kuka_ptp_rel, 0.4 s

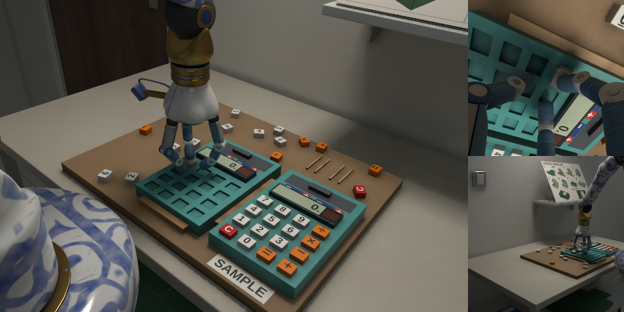R joints -32 28 -22 124 20 31 0, 425 81 865, 0 0 -100, 99 -10 0, 28, tips 0 -22 147, 18 11 145, -19 11 147. Torso joints 534. Base. Camera 16 -328 1252, 66 51 -55, 64 -77 5

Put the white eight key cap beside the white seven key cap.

PTP_REL {A1 -1.43, A2 -2.72, A3 -1.62, A4 -0.26, A5 -2.08, A6 2.82, A7 1.77}
GRIP(29.1)
